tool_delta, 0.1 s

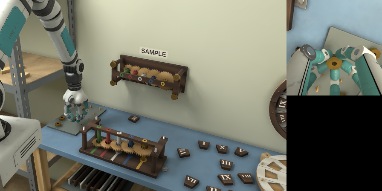R -274 620 1032, 0 100 -1, -56 1 83, 22, tips 0 -19 146, 17 -6 146, 11 15 146, -10 16 146, -17 -5 146. Base. Camera 688, 3 43 90, 100 -6 0

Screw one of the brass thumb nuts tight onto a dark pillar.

R498492453500500497485t500517490i478508485m486481485r512478485l522507485 B500500500
